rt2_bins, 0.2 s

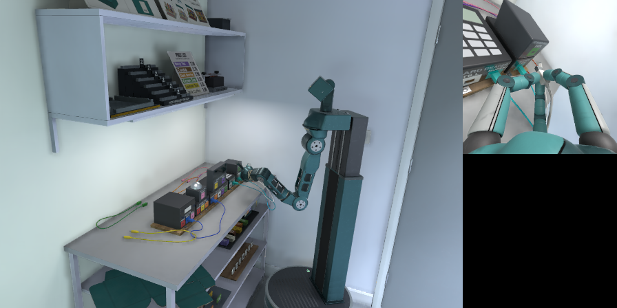R 383 -249 964, -10 -97 -21, -97 5 22, 8, tips 0 -8 150, 13 8 153, -11 6 152. Base. Camera 828 1623 1671, -18 -94 -30, -98 17 4

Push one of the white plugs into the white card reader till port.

0 128 128 128 128 128 128 254 128 128 128 128 128 128 128 128 128 128 128 127
